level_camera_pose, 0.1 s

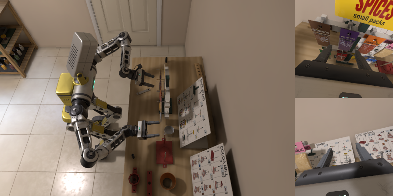R 19 1167 531, 96 -26 -3, -3 0 -100, 72. L -7 1150 883, 88 47 -2, -3 0 -100, 72. Base. Camera 1402, -3 84 54, 100 4 0
R505792383596474497497500400072 L498787471588547498497500400072 B500500500

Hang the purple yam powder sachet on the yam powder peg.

R505792383597474497497500400072 L495784477588547498497500400072
